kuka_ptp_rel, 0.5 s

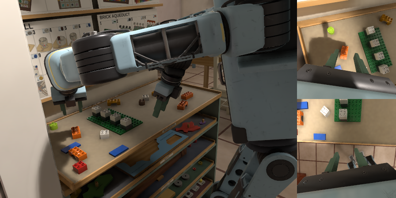R joints 86 1 -101 116 -124 100 -52, 292 45 930, 33 -7 -94, -19 -98 0, 47. L joints 93 25 -100 70 94 -44 -13, 617 92 926, 29 -41 -86, -82 -57 0, 47. Torso joints 500. Base. Camera 90 816 1305, 28 -88 -38, -96 -28 -5

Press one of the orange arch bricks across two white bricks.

R: PTP_REL {A1 -0.92, A2 4.50, A3 -0.19, A4 4.51, A5 -1.45, A6 -0.45, A7 3.88}
L: PTP_REL {A1 -1.96, A2 -0.76, A3 0.20, A4 -1.78, A5 -0.48, A6 1.10, A7 -1.14}
SET_base({forward -0.6, left -0.9, turn_left 1.10})
